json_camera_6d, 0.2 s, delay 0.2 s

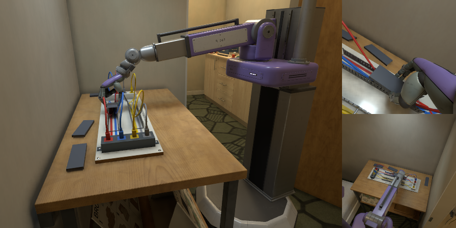R -263 -45 1004, 5 99 13, -97 8 -24, 38, tips 16 17 122, 24 71 123, 6 70 123, -8 29 64, -17 31 56. Base. Camera 349, 0 -94 -35
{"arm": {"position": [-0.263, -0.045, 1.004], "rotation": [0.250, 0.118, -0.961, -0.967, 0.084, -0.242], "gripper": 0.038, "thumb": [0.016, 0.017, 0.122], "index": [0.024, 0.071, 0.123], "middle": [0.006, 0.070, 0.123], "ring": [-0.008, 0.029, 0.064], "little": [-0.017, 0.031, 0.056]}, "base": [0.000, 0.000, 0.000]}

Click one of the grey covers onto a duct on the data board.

{"arm": {"position": [-0.268, -0.048, 1.026], "rotation": [0.251, 0.167, -0.954, -0.967, 0.092, -0.238], "gripper": 0.024, "thumb": [0.018, 0.046, 0.113], "index": [0.022, 0.056, 0.120], "middle": [0.005, 0.055, 0.118], "ring": [-0.008, 0.029, 0.063], "little": [-0.017, 0.031, 0.057]}, "base": [0.000, 0.000, 0.000]}
